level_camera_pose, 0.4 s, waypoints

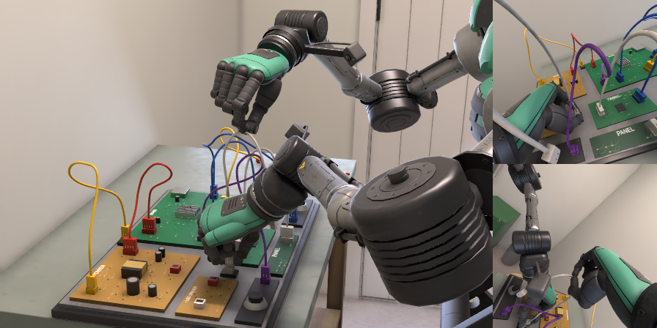R -10 275 929, -34 87 -36, -37 -47 -80, 0, tips 18 38 107, 20 51 108, 6 44 67, -10 41 59, -22 41 54. L -22 466 944, 2 94 35, 99 3 -15, 0, tips 17 -37 124, 16 -57 125, 7 -45 63, -10 -43 56, -22 -42 51. Base. Camera 514, 0 32 95, 100 0 0
R498569482466587464463453420000t500500500i500500500m500500500r500500500l500500500 L494616486502594535599503485000t500500500i500500500m500500500r500500500l500500500 B500500500

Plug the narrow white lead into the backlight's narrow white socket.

R497569482466587464463453420000t500504498i500496498 L494617486503594534599502485005t497507501i499493500m500503508r500502506l501502506
